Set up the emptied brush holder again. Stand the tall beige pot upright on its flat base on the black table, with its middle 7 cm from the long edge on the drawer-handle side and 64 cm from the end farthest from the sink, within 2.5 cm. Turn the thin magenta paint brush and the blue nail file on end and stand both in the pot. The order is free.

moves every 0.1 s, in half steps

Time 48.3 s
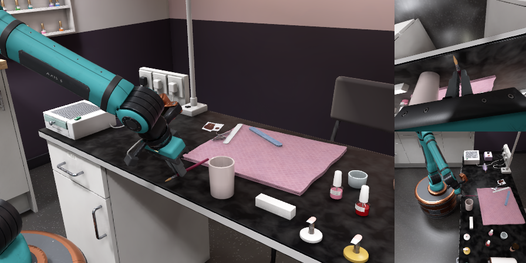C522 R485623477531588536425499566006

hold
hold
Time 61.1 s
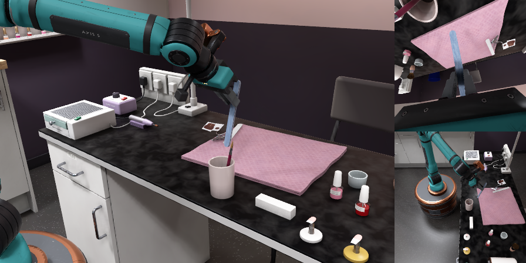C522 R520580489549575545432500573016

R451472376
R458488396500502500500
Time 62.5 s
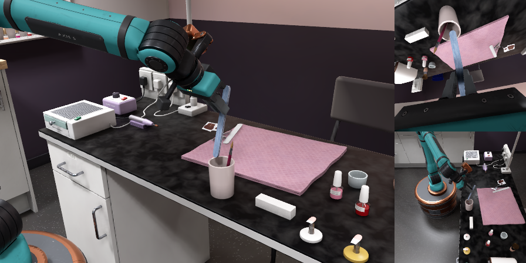C522 R513578472550574545433500574016

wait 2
R498514502
R500530502
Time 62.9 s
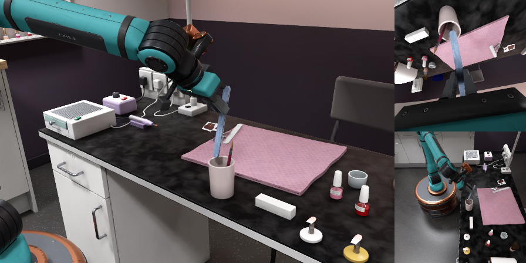C522 R513579472550574545433500574016

R500554502
R498570502500500502500
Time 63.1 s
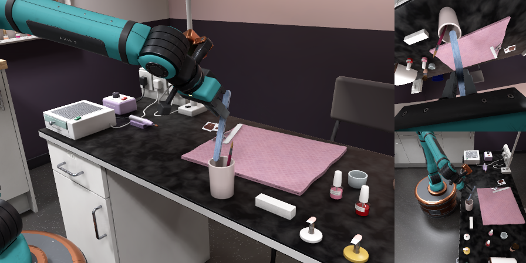C522 R513582472550574545433500574016

R498580502
R498582502
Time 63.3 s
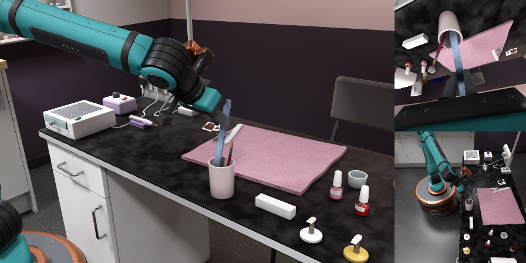C522 R513589472549575545433500574016

R498576500
R496566500
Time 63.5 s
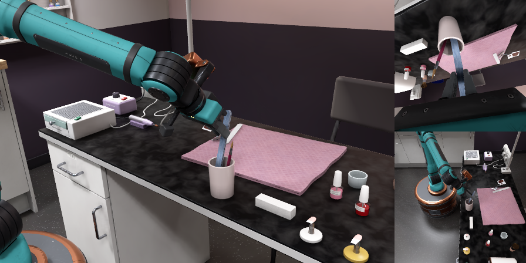C522 R513594472549575545433499574016

R498548500
R498534500
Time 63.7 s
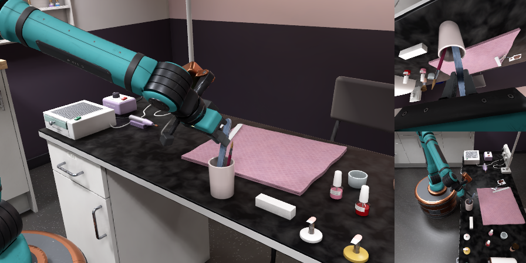C522 R513600472549575545433500574016

R498518500
R498508500500500500517
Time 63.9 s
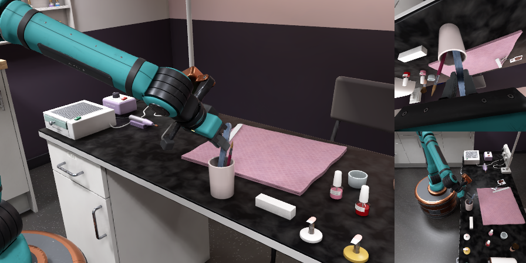C522 R513602472549575545433499574016

hold
hold
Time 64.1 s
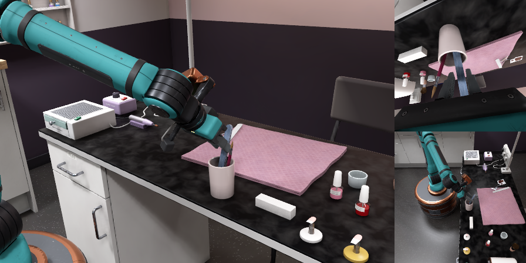C522 R513603472549575545433499574027

hold
hold
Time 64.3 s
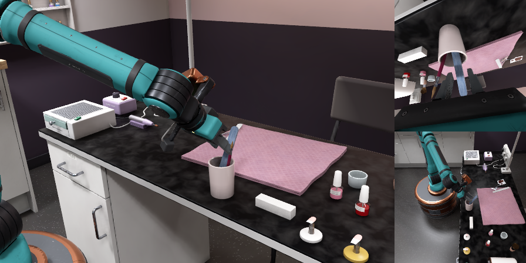C522 R513603472549575545433499574033

hold
R488480493498500498500
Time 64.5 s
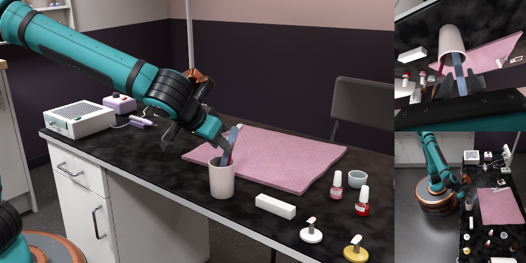C522 R513603472549575545433499574033

R475462482498500498508
R460434467
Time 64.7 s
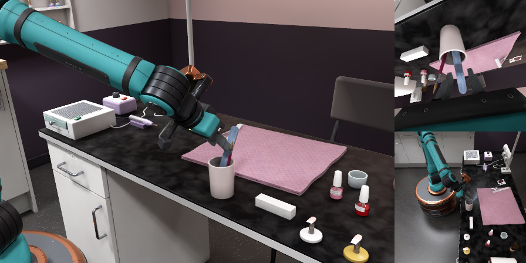C522 R511600470549575545433500574041

R449414458500500500540
R443398454500500500540
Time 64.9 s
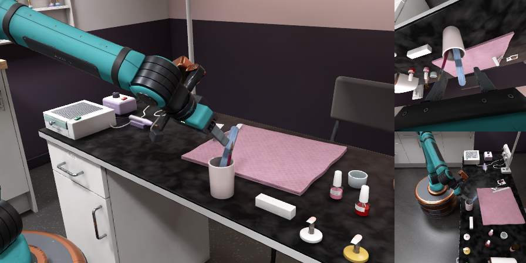C522 R507593467549574545433500574073

R445394454500500500540
R453408460500500500529
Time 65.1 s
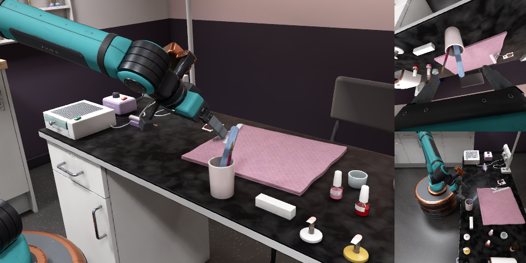C522 R503585463550574545433500574110

R464428469
R477454482
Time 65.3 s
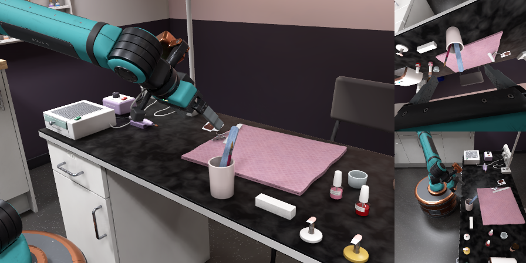C522 R500579460550574545433500574110

hold
hold
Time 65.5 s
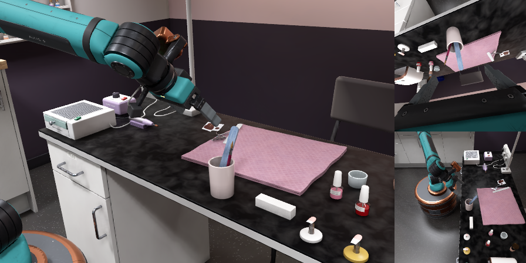C522 R499578460549574545433500574110

hold
hold
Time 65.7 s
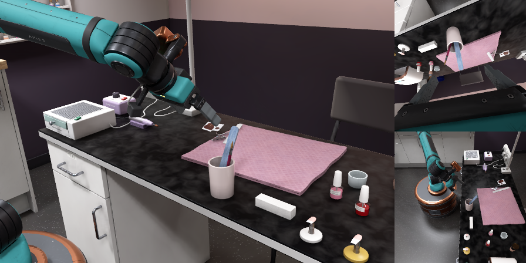C522 R499578460549574545433500574110

hold
hold
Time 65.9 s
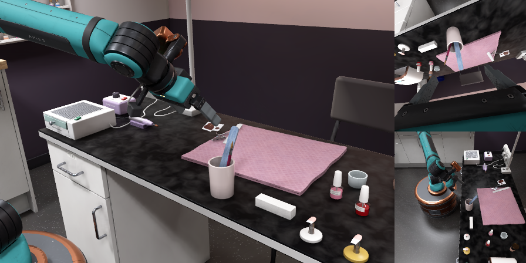C522 R499577460549574545433500574110

hold
hold
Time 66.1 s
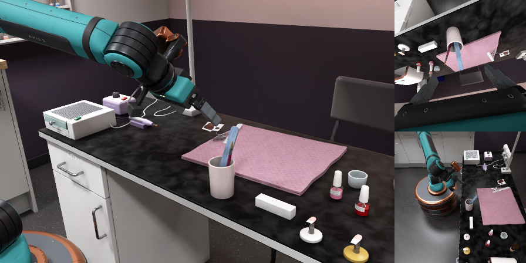C522 R499577460549574545433500574110

hold
hold
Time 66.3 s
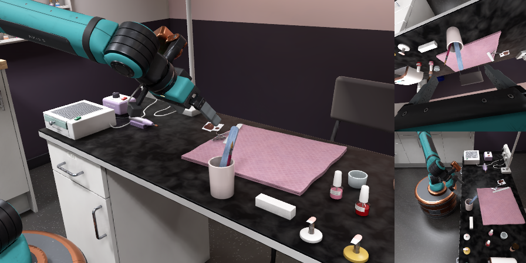C522 R499577460549574545433500574110

done
